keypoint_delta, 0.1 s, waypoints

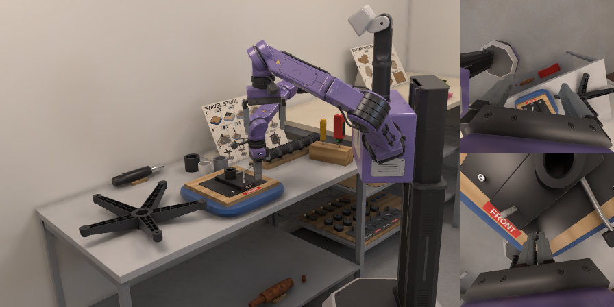R 63 806 1941, 0 100 0, -18 0 98, 9. L 75 466 1499, 0 100 0, -100 0 -7, 94. Base. Camera 1600, -2 34 94, 100 6 0

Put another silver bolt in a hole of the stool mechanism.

R502512501498499510502499492 L499499500501500500501500500 B500500500
